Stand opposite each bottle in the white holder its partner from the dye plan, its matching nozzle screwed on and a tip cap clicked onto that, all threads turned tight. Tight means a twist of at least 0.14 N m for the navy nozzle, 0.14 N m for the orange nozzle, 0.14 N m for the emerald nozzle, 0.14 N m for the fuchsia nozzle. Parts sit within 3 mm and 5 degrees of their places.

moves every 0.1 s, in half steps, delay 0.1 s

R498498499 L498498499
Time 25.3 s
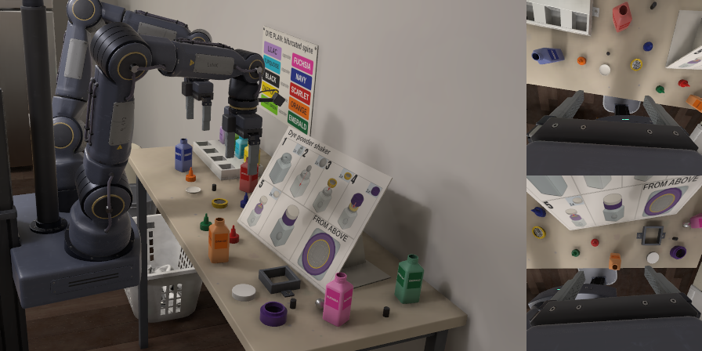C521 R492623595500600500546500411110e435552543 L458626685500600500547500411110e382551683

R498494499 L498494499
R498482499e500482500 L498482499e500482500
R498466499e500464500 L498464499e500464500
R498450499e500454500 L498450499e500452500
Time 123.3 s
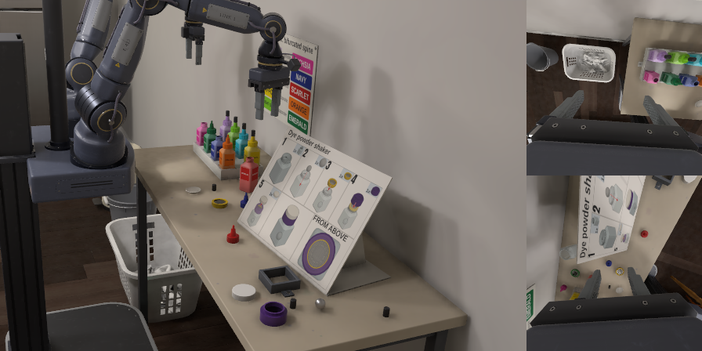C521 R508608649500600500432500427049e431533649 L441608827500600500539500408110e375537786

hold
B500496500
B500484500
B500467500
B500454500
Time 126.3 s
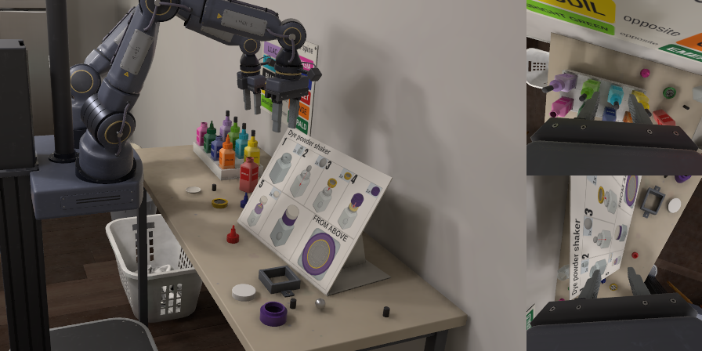C521 R518608623500600500432500427049e441533623 L506641759511599509557501418052e426554746

L588566428504492493500
L569582445503494495500
L544594464503494496500
L519586486
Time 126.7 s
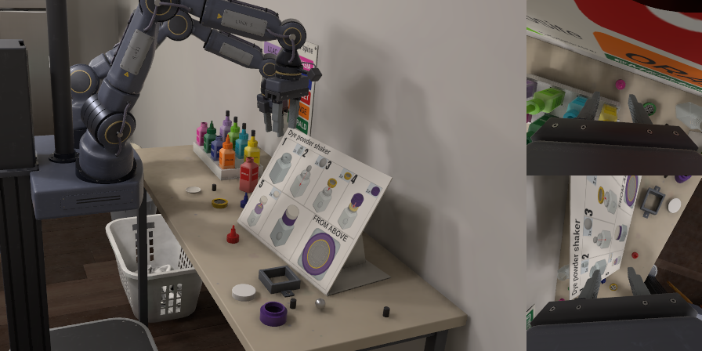C521 R518608623500600500432500427049e441533623 L520655748514598511561500421052e440570737

L504564499
L497534504
hold
hold
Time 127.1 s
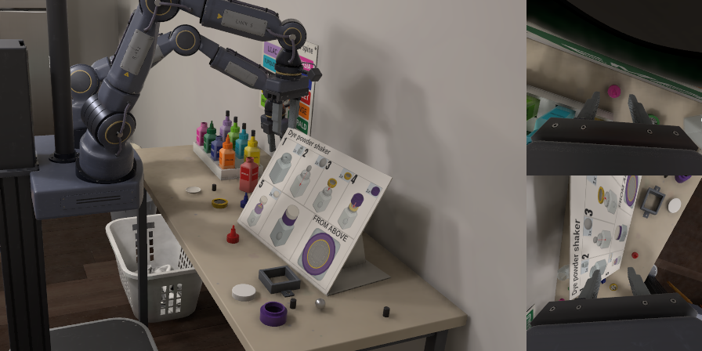C521 R518608623500600500432500427049e441533623 L522666747515598512562500421052e442574737

hold
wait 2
L497498504
hold
hold
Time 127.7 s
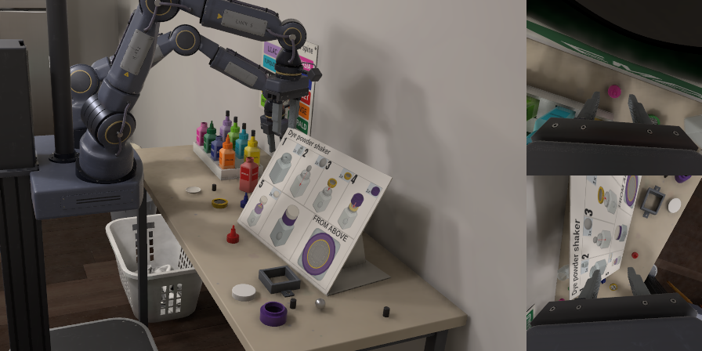C521 R518608623500600500432500427049e441533623 L522666747515598512562500421052e442574737

hold
L498518500500500498500
L498538500
L496554499
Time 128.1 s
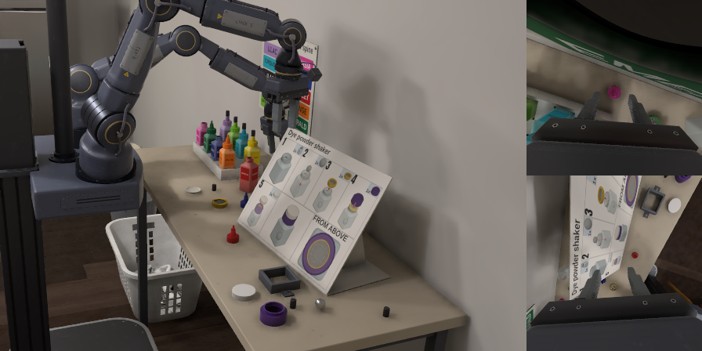C521 R518608623500600500432500427049e441533623 L522670747515598512562500421052e443576737

L498554500
L498548500
L498536500
L496520499
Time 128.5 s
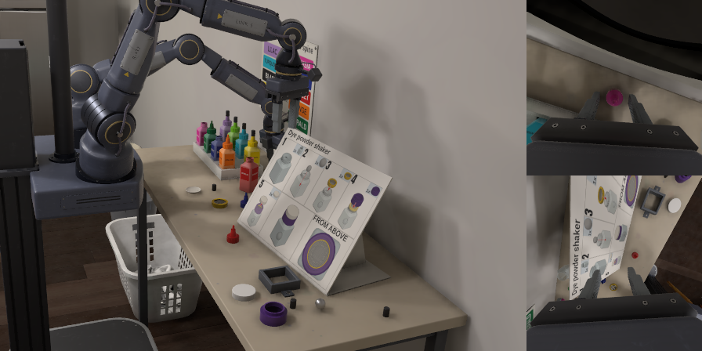C521 R518608623500600500432500427049e441533623 L522680747515598512562500421052e446582737

hold
L498500502
L498498502500500500460
L498498502500500500460
L498498500500500500460
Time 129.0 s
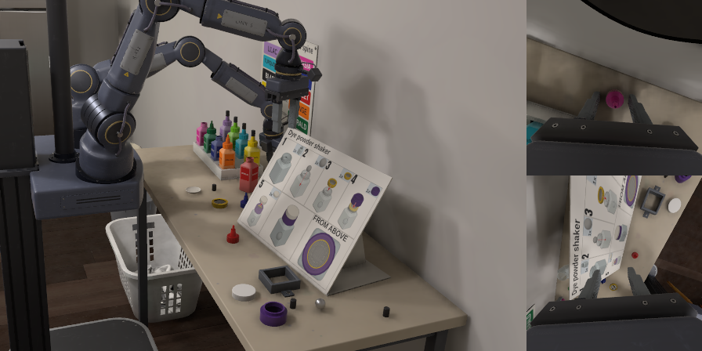C521 R518608623500600500432500427049e441533623 L522681747515598512562500421044e446583737

hold
L496500499498500500464
hold
hold
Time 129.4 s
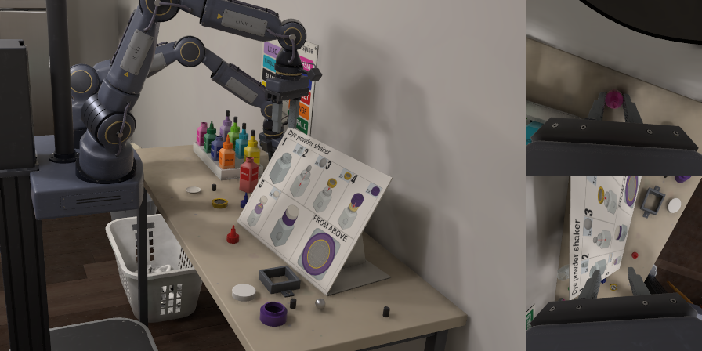C521 R518608623500600500432500427049e441533623 L522681747515598511562499421031e446582737

L498500502
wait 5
L498472502
L498440502
L498402500
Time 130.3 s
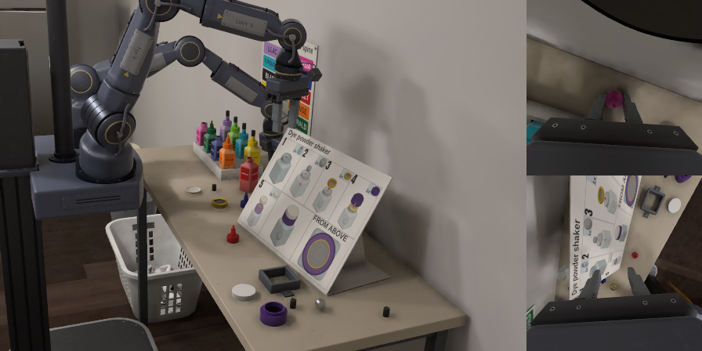C521 R518608623500600500432500427049e441533623 L522676747515598511562499421031e444579737

L496380501
L486370507500488500500
L469374520500470500500
L439396538502442500500
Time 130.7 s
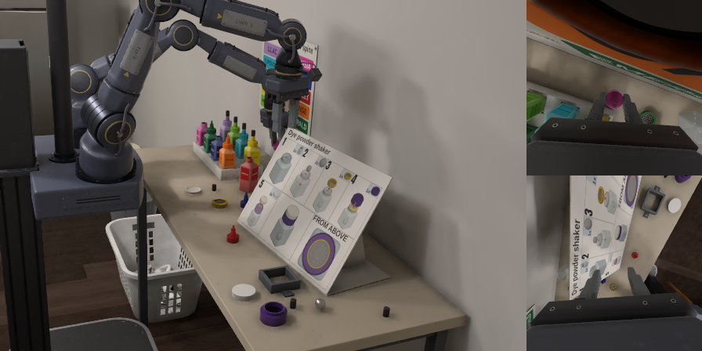C521 R518608623500600500432500427049e441533623 L520654748515598512566499425031e437565737

L412416557502416500500
L399440565500404502500
L394452568500396500500
L392470567500396502500
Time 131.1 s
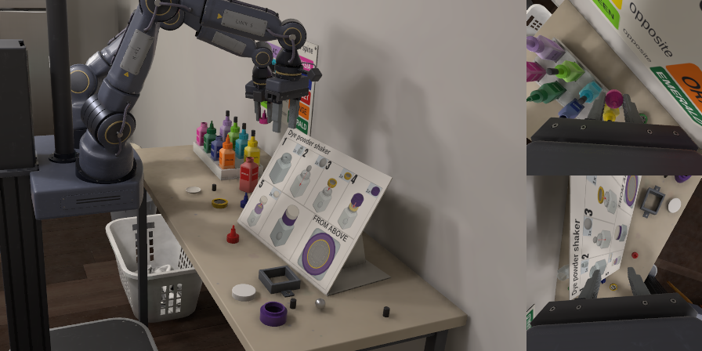C521 R518608623500600500432500427049e441533623 L503638759505598518597499475031e426551736

L394484566500396502500
L392494565500394500500
L393500562500396500500
L393504562500396500500
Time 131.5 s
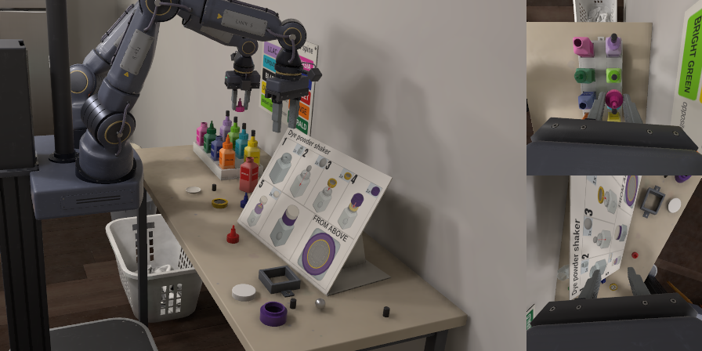C521 R518608623500600500432500427049e441533623 L478635774490598516583499555031e419544737

L395508562500396502500
L400510561502400502500
L409514553502410500500
L438524534500440500500
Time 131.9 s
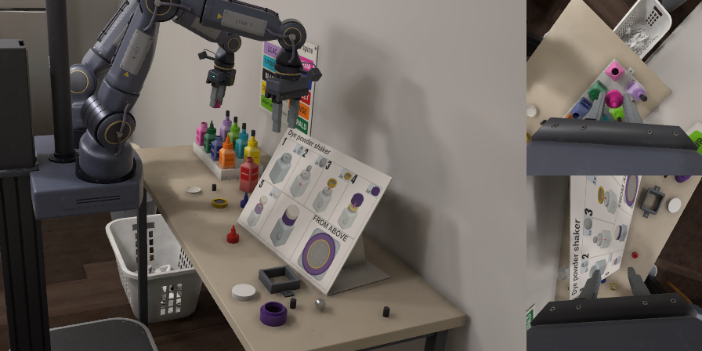C521 R518608624500600500432500427049e441533623 L458638786482598506527500596031e415542740

L468534518500470500500
L489526506500488500500
L496510501
hold
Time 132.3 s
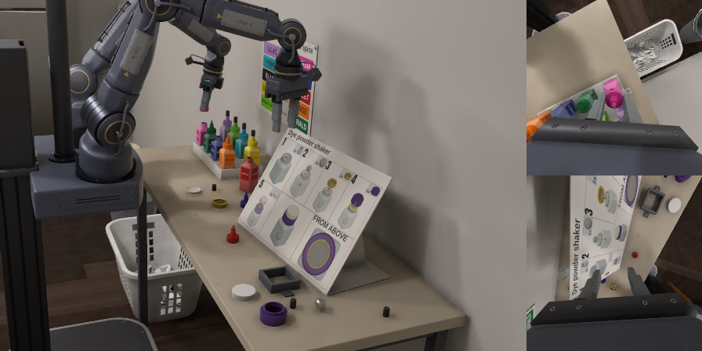C521 R518608624500600500432500427049e441533623 L454643788481598503513500599031e416544742

hold
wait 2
L500500498
hold
hold
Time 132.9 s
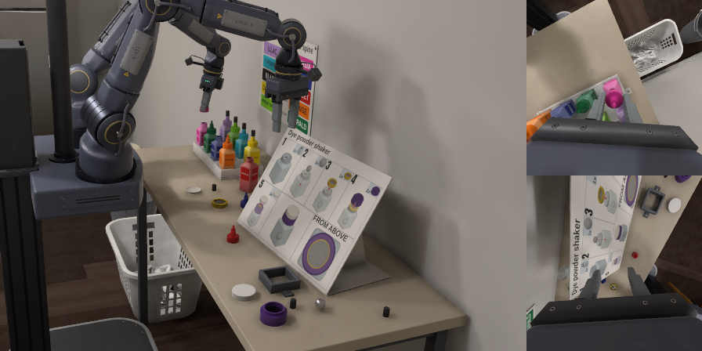C521 R518608624500600500432500427049e441533623 L454643788481598503513500599031e416544742

hold
L498514500
L498530498
L498536498
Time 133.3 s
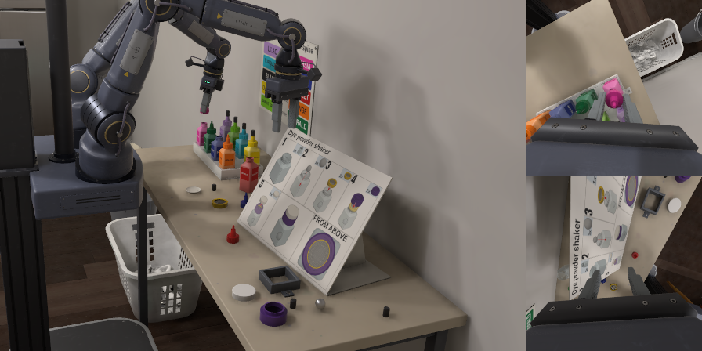C521 R518608623500600500432500427049e441533623 L455646788481598503513500599031e417545742

L498532498
L496526499
L496520499
L498518500
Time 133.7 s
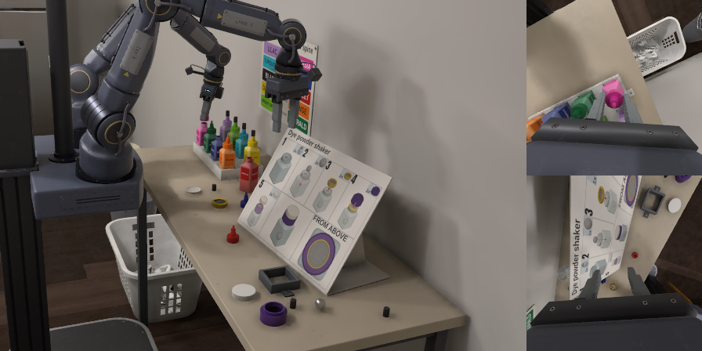C521 R518608624500600500432500427049e441533623 L454652788481598503513500599031e420547743

L500516500
hold
hold
L496498499
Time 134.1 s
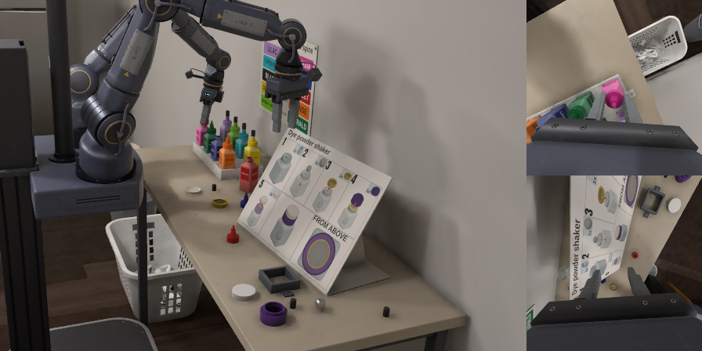C521 R518608624500600500432500427049e441533623 L455654788481598503513500599031e421548743

hold
L498500500
L498506500
L498512500500500500511
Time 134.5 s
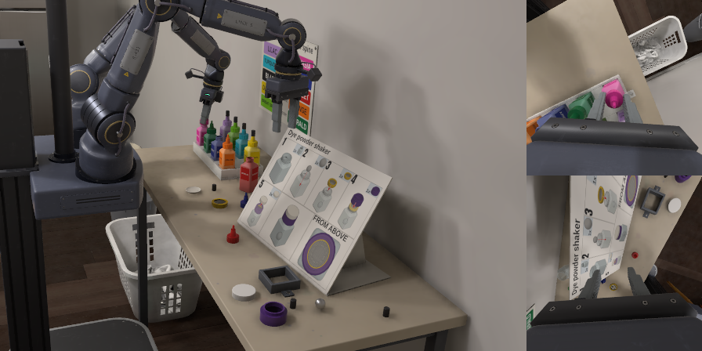C521 R518608623500600500432500427049e441533623 L455655788481598503513500599031e421548743

hold
hold
hold
L498500502500500498500
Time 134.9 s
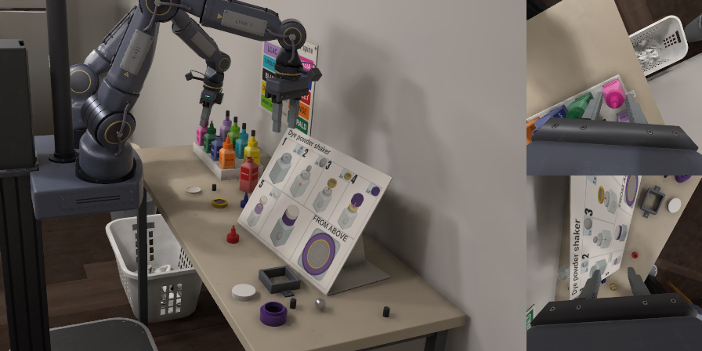C521 R518608624500600500432500427049e441533623 L455656788481598503513500599042e422549743

L500498500499500487500
L500498500496500479500
L498496500497500475500
L498496500497500477460
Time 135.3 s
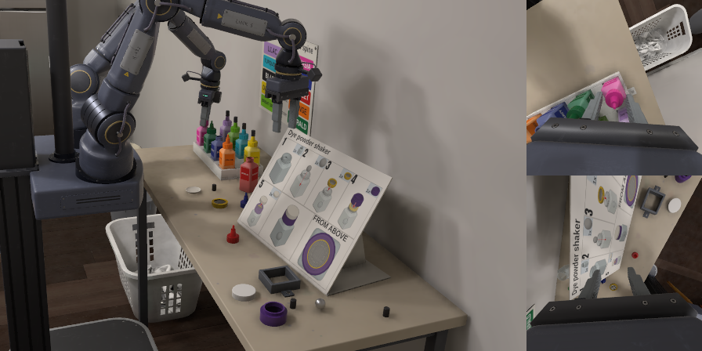C521 R518608624500600500432500427049e441533623 L455656788493600501513500599042e417545746

L500498500499500484460
L500500500499500494460
L500498500500500500464
L498498500
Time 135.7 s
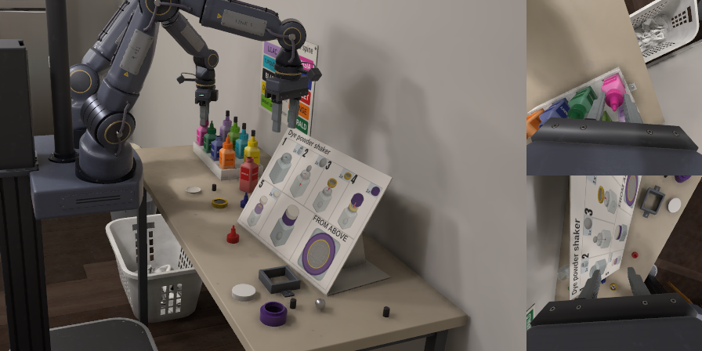C521 R518608624500600500432500427049e441533623 L455655788499600500513500599031e414544748

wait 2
L498500500
L498502500500506498500
L498504500500544498500
L498504500498586500500
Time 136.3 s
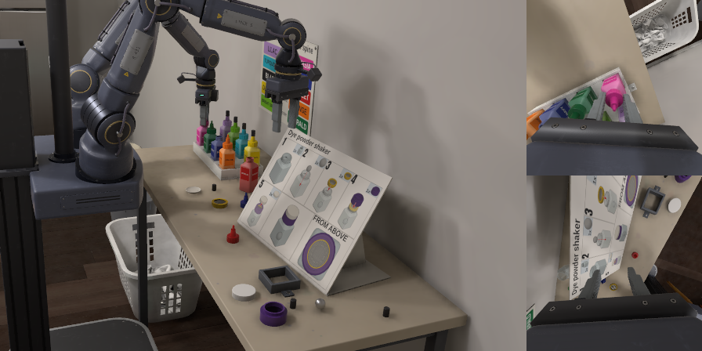C521 R518608623500600500432500427049e441533623 L455655788500600501525499597031e413543748

L498504500498608500500e475500542
L498504500498614500500
L498504500498614500500
L498504500500616500500
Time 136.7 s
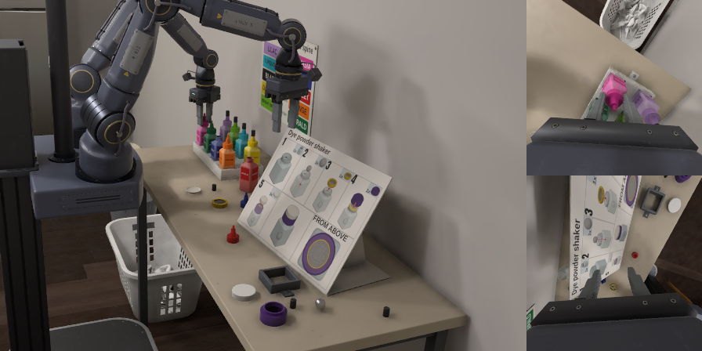C521 R518608623500600500432500427049e441533623 L455656788500600501580499560031e408543756

L496504499500614500500
L496504499500616500500
L496504499500614502500
L498504500500616502500
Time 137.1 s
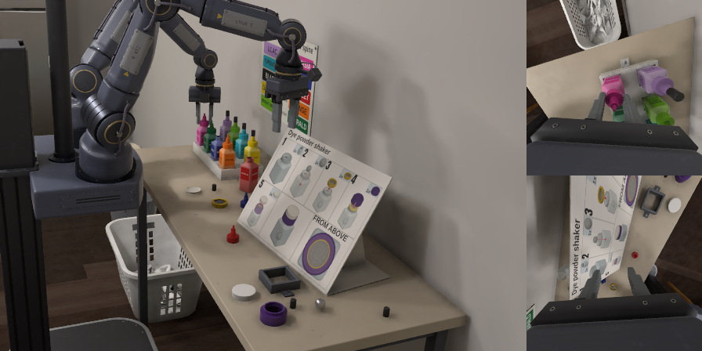C521 R518608624500600500432500427049e441533623 L455656788501600500596499473031e403544762

L496504499500614502500
L496504499500614500500
L496504499500614500500
L496504499500616500500
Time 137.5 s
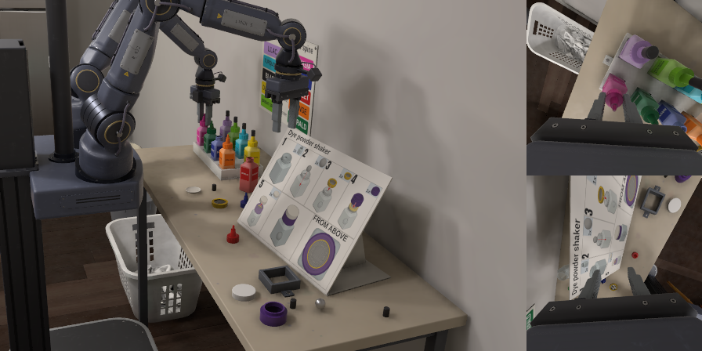C521 R518608624500600500432500427049e441533623 L455656788501600500556500417031e399545767

L498504500500614502500
L498504500500614500500
L496504499500612500500
L496504499500614500500
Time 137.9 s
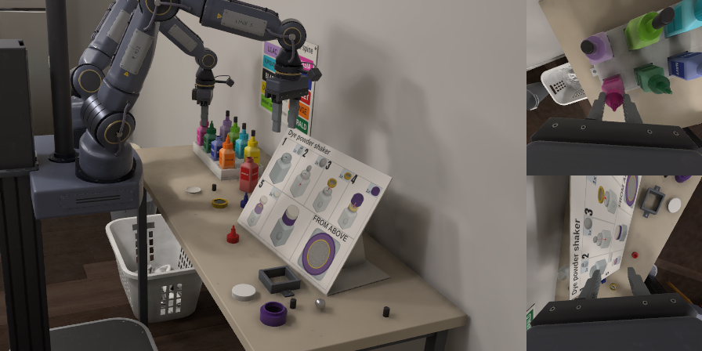C521 R518608624500600500432500427049e441533623 L455656788500600499478500402031e396548772

L498504500500614500500
L498504500500616500500
L498504500500612500500
L498504500500614500500
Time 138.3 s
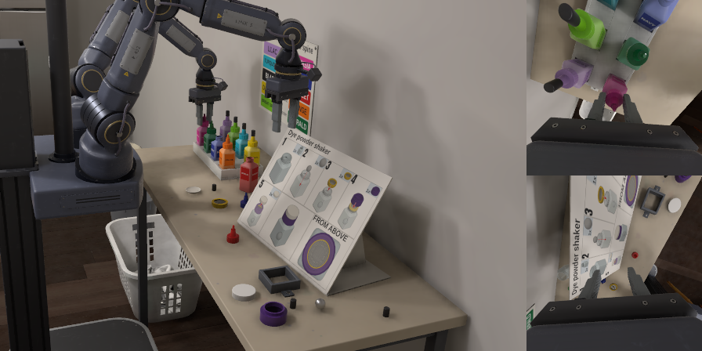C521 R518608624500600500432500427049e441533623 L455656788500600500410499456031e394550777

L498504500500616500500
L498504500500616498500
L498504500500616498500
L498504500500616500500
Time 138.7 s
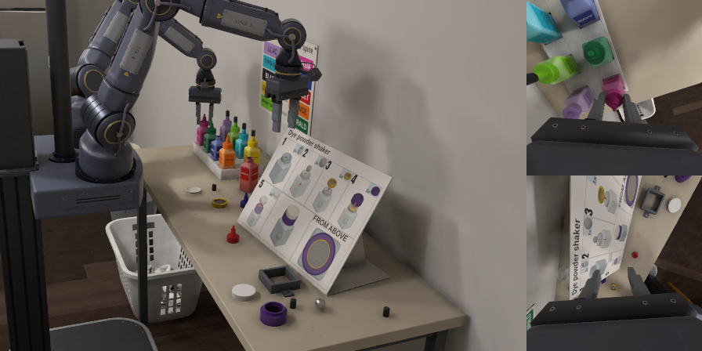C521 R518608624500600500432500427049e441533623 L455656788500600500406499535031e391553781

L498504500498614500500
L498504500498608500510e486524526
L498504500500570500500
L498504500500530500500
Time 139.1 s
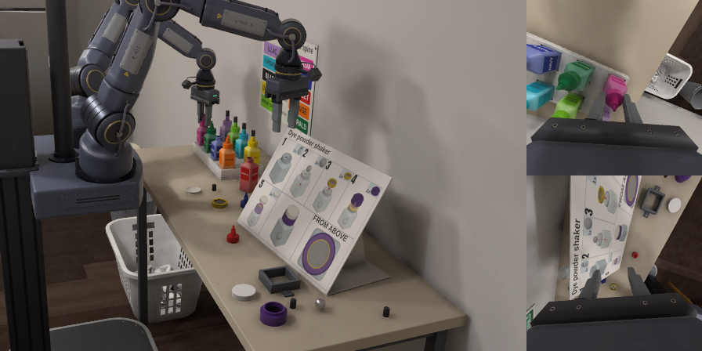C521 R518608624500600500432500427049e441533623 L455656788499600501450499587036e389556785

hold
L498498498498494498500
L498496498500456498500
L496496499500416500500
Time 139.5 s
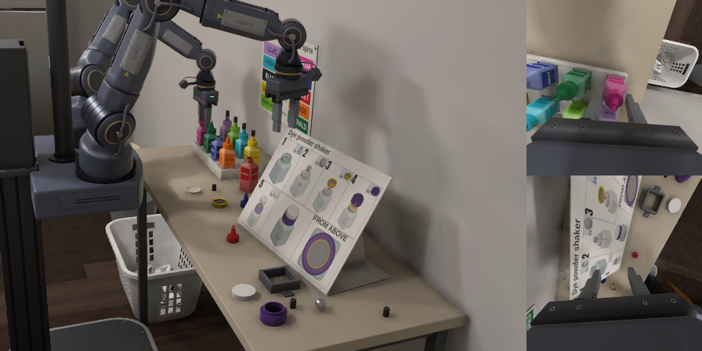C521 R518608624500600500432500427049e441533623 L455657788500600500448500586041e389556784

L498496500500396500500
L498498500500392500500
L498498498500390500500
L498498498500390500500
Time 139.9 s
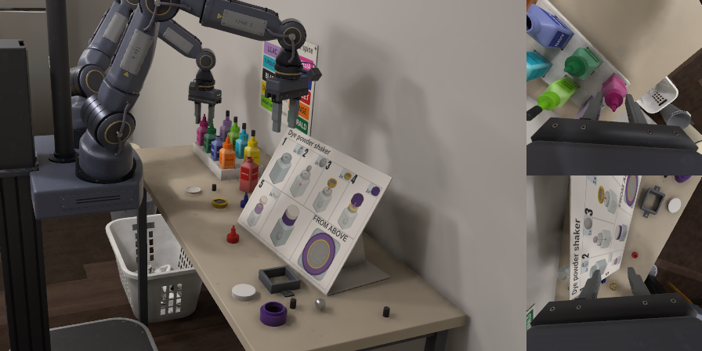C521 R518608624500600500432500427049e441533623 L455656788500600500404500529041e391553780

L498498500500388500500
L498498500500388500500
L498498500500390500500
L498500500500390502500
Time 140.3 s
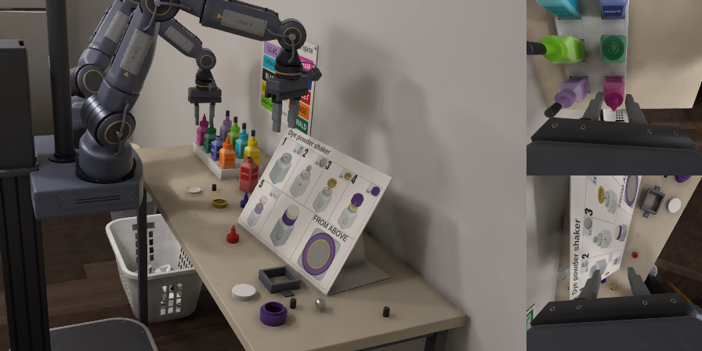C521 R518608624500600500432500427049e441533623 L455656788500600500412500452041e394550776

L498500500500388502500
L500498500500390500500
L498498500502390500500
L498498498500392500500
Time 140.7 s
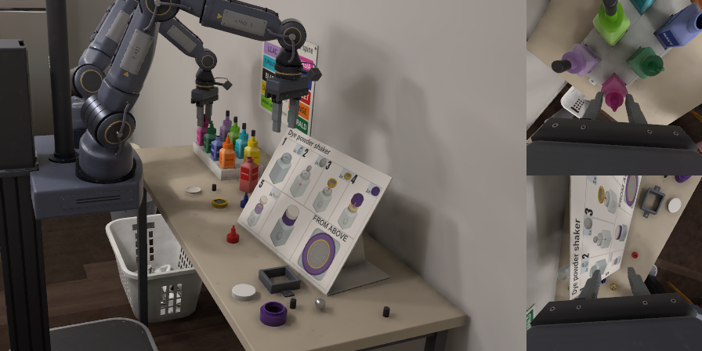C521 R518608624500600500432500427049e441533623 L455656788500600500482500402041e397547771

L498498498500392500500
L498498500500392500500
L498500500500390500500e516494483
L498500500500390500500
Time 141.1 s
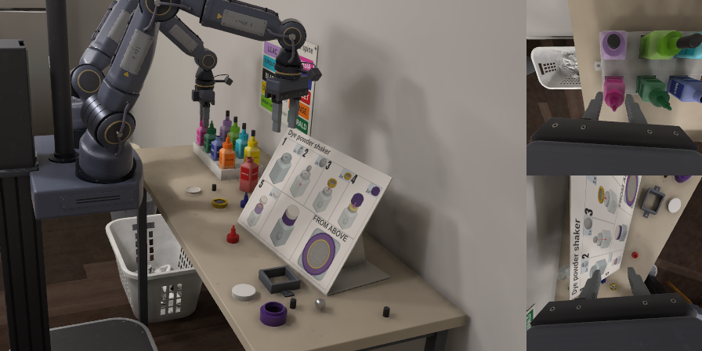C521 R518608624500600500432500427049e441533623 L455656788500600500548500412041e400545767

L498498500500388500500
L498498500500392500500
L498498500500392500500
L498500500500398500460
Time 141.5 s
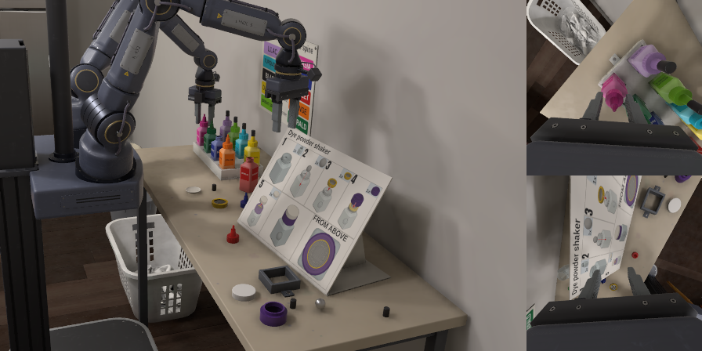C521 R518608624500600500432500427049e441533623 L455656788501600500596499473041e404544762

L498500500500434500500
hold
hold
hold
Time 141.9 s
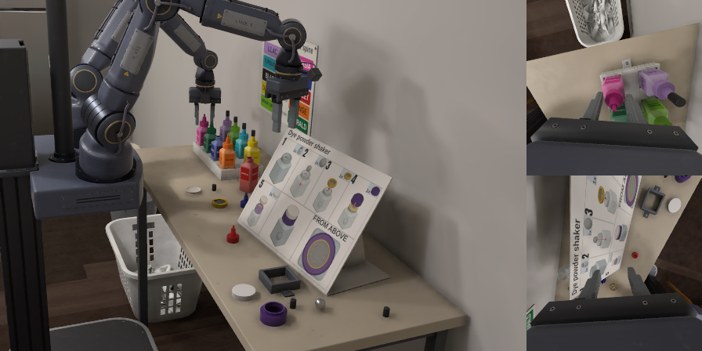C521 R518608624500600500432500427049e441533623 L455656788500600500599500512031e405544760

hold
L498498500500508500500
L498498500500544500500
L498498500500584500500
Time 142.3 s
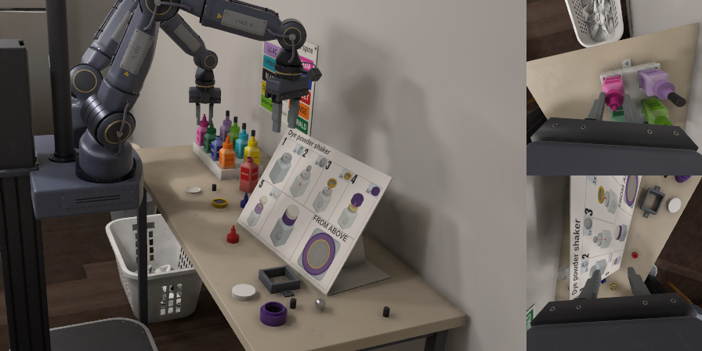C521 R518608624500600500432500427049e441533623 L455656788500600500600500507031e405544760

L498500500500606500500
L498500500500610500500
L498500500500610500500
L498500500500610500500
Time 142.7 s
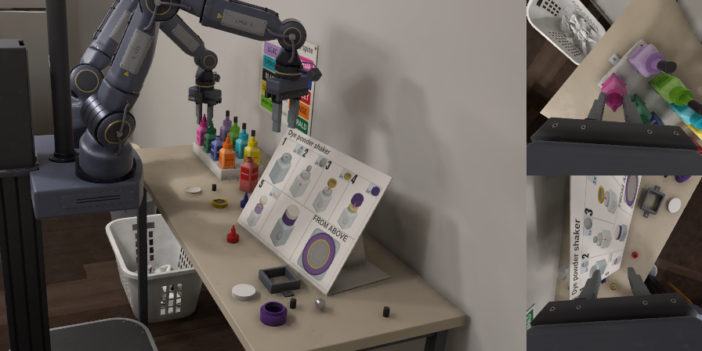C521 R518608624500600500432500427049e441533623 L455656788500600500578500438031e401545766

L498500500500610500500
L498500500500610500500
L498500500500608500500
L496500499500610500500
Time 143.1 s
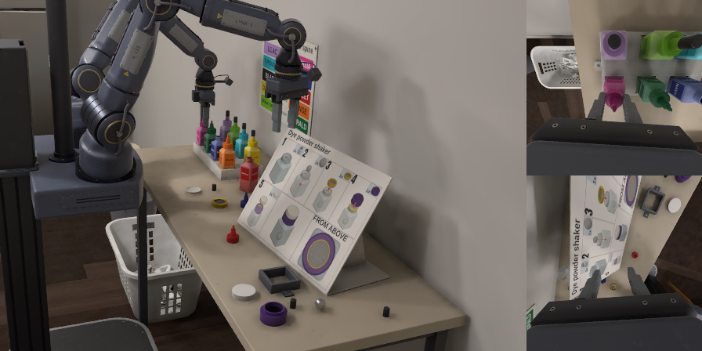C521 R518608624500600500432500427049e441533623 L455657788500600500501500400031e398547771

L496500499500608500500
L498500500500610500500
L498500500500612500500
L498500500500604500500
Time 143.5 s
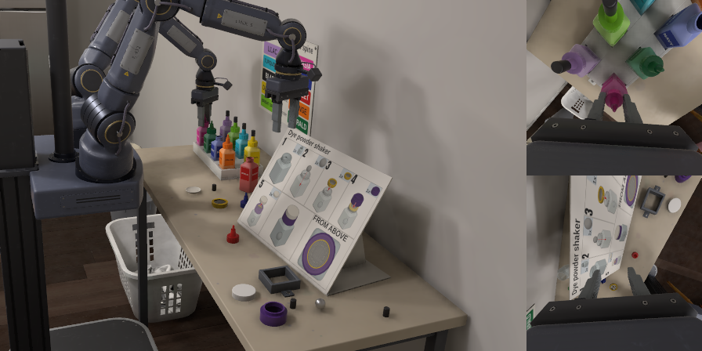C521 R518608624500600500432500427049e441533623 L455657788500600500438500422031e395549775

L498500500500566500500
L498500500500526500500
hold
hold
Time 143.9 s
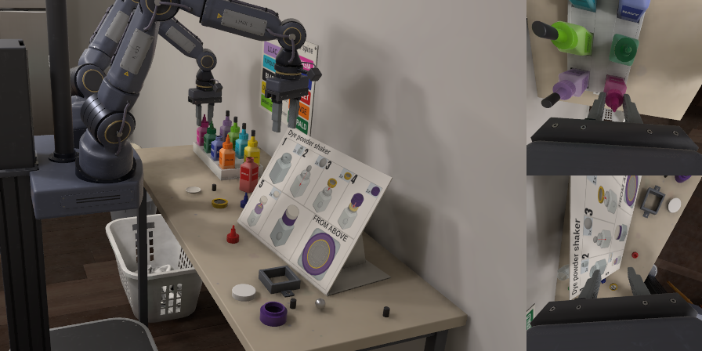C521 R518608624500600500432500427049e441533623 L455657788500600500412500452031e394550777

hold
hold
L498500500500544500500
L498500500500588500500
L498500500500610500500
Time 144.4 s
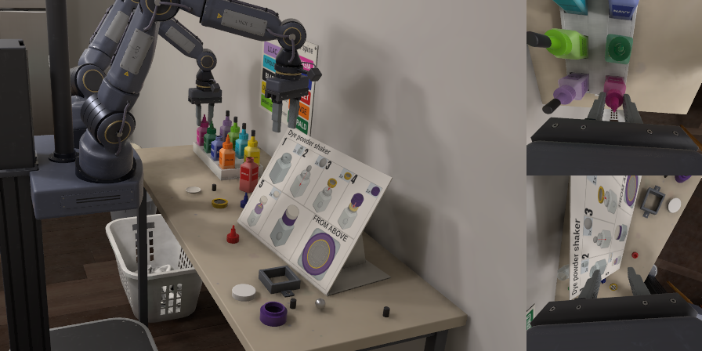C521 R518608624500600500432500427049e441533623 L455657788499600500400499490031e393551778

L498500500498608500500
L498500500498608500500
L498502500500610500500e485522525
L498502500500610500500
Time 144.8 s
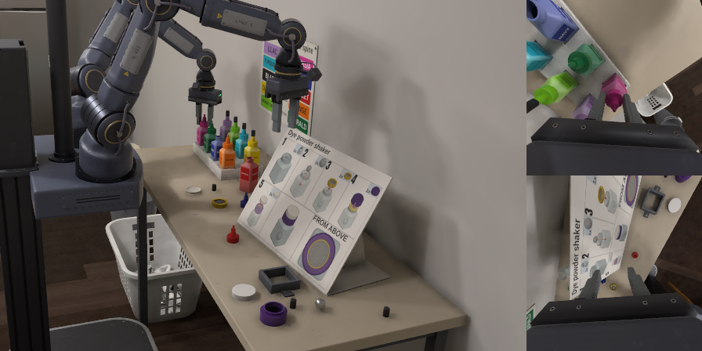C521 R518608624500600500432500427049e441533623 L455657788499600500416499554031e390554783

L498502500498606500500
L498500500498570500500
L498500500500532500500
hold
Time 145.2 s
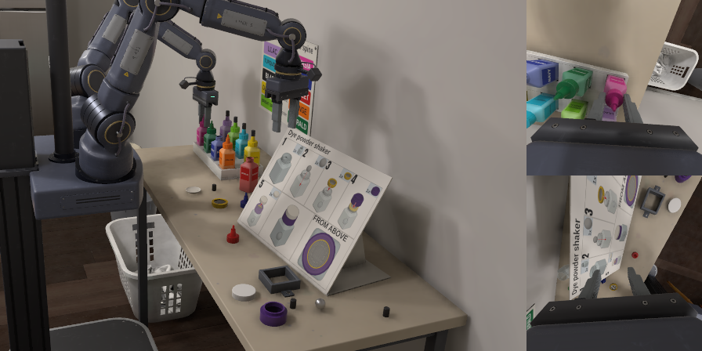C521 R518608624500600500432500427049e441533623 L455657788499600500451500587031e389557786

hold
L496500499500504500518
hold
hold
hold
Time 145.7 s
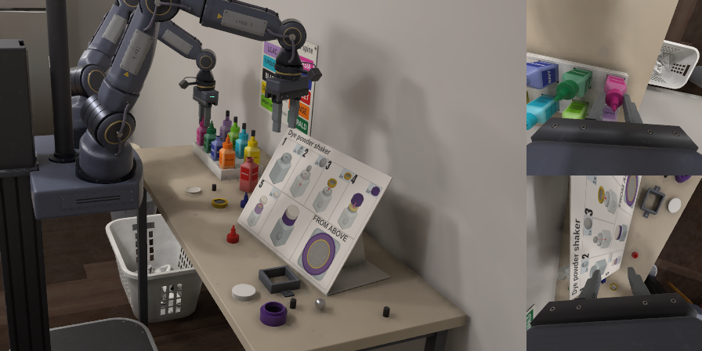C521 R518608624500600500432500427049e441533623 L455657788499600500451500587045e389557786

hold
hold
hold
hold
R487504522500488500503 L498472498
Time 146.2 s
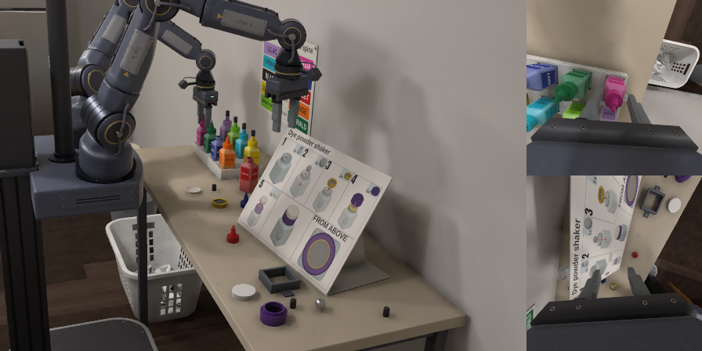C521 R518608624500600500432500427049e441533623 L455657788499600500452500588049e389557786

R476510548500474500500 L498444500500496498500
R461516578500458500500 L495414505500480498500
R454522595500448500500 L489402512500458500500
R450534602500446500500 L486412520500432500500
